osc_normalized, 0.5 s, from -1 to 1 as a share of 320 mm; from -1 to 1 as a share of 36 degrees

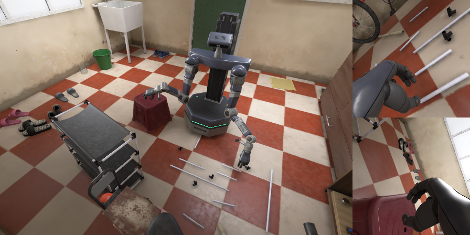R 385 -504 401, -27 -37 -89, 51 -84 19, 32, tips 15 23 124, 24 70 125, 6 70 125, -10 40 66, -21 39 60. L 475 459 108, 3 0 -100, -100 -3 -3, 28, tips 15 -25 125, 24 -68 126, 6 -68 125, -10 -40 67, -22 -39 60. Base. Camera 1480 359 1392, -66 -34 -67, -47 88 1

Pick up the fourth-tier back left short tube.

[0.000, 0.000, 0.000, 0.000, 0.000, 0.000, 0.33, 0.000, 0.000, 0.000, 0.000, 0.000, 0.000, 0.000, 0.000, 0.000, 0.000, 0.000, 0.000, 0.000, 0.000, 0.000, 0.004, 0.003, -0.240, 0.000, 0.000, 0.000, 0.41, 0.000, 0.000, 0.000, 0.000, 0.000, 0.000, 0.000, 0.000, 0.000, 0.000, 0.000, 0.000, 0.000, 0.000, 0.000, 0.000, 0.000, 0.000]
